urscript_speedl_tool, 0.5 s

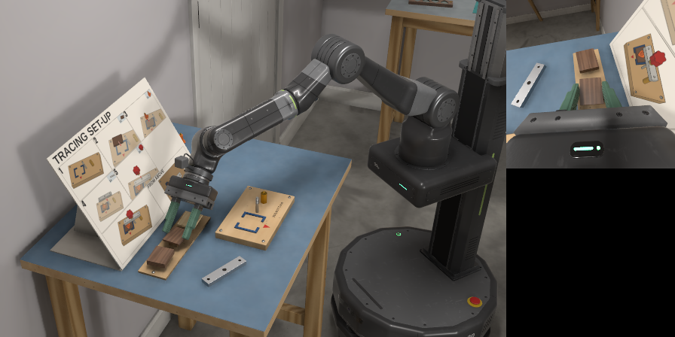R -174 991 1240, -33 67 -67, -89 0 45, 43. Base. Camera 1030, 0 55 84, 100 0 0

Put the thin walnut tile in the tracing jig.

speedl(in_tool([-0.041, -0.110, -0.116, 0.05, 0.00, -0.05]), a=5)
rq_move(179)
set_base([0.000, 0.000, 0.000])
